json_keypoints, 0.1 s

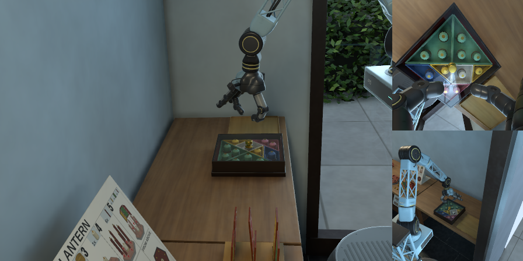R 620 -3 979, 7 -10 -99, 60 -79 12, 45, tips 0 -35 158, 30 122 160, 0 33 160, -30 125 157. Base. Camera 762 1536 1551, 3 -93 -37, -100 0 -6
{"arm": {"points": [611.6, 9.0, 1098.2, 600.9, 22.7, 975.1, 639.9, -28.3, 983.0], "thumb": [0.0, -35.4, 157.6], "index": [30.3, 121.8, 159.6], "middle": [0.0, 32.7, 160.2], "ring": [-30.3, 124.8, 156.9]}, "base": [0.0, 0.0, 0.000]}

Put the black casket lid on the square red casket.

{"done": true}
